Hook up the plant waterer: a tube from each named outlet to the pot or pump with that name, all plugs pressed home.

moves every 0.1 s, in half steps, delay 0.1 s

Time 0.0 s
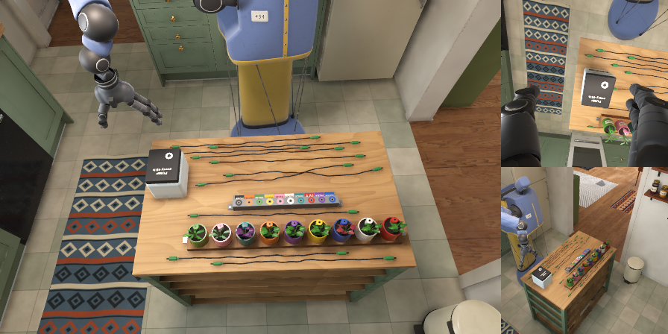C560 R390717425500600500599500510152t500408677i515590678m485590678e355599526

R502496502
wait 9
R504494503
R504486503e496494497
R502476502e496484497
R501466504e497474495
R503458505e496466497
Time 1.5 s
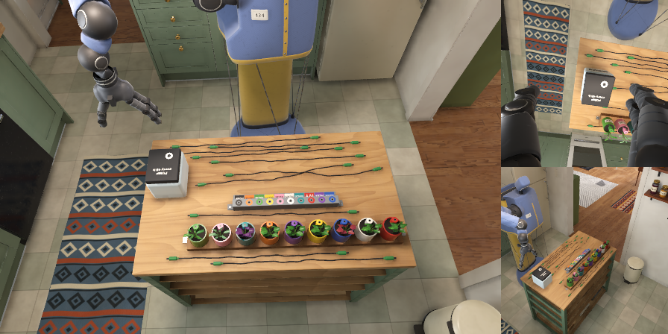C560 R390713425500600500599500510152t500408677i515590678m485590678e355594526

R504448503e498460498
R502448502e498460498
R502452502e498462498
R502454502e498462498
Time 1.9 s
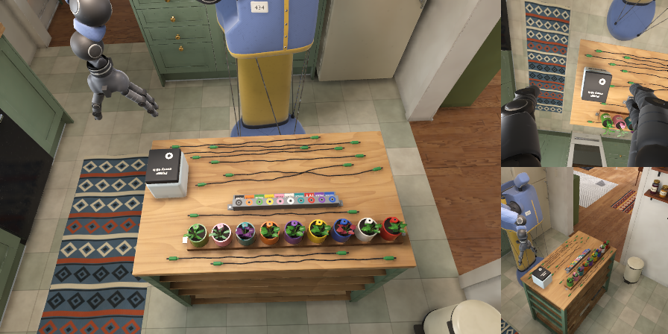C560 R390703425500600500599500510152t500408677i515590678m485590678e356585527

R504456503e497464495
R504456503e497464495
R502458502e497464495
R501458504e496464497
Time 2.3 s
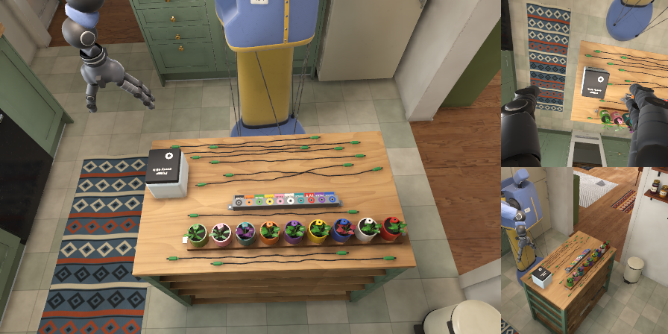C560 R390694425500600500599500510152t500408677i515590678m485590678e356575526

R503458505e495466495
R504456503e497464495
R502456502e499464496
R502458502e497466495
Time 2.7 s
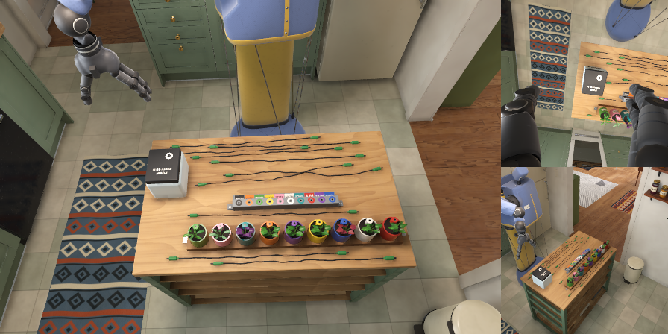C560 R390685425500600500599500510152t500408677i515590678m485590678e356566527

R504458503e495466495
R504454503e496462497
R503454505e498462498
R503458505e496466497
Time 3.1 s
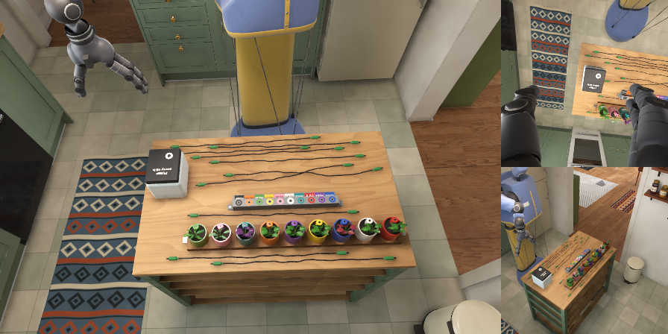C560 R390676425500600500599500510152t500408677i515590678m485590678e356557527

R502460502e497468495
R502460502e497468495
R504460503e497466495
R504462503e495468495
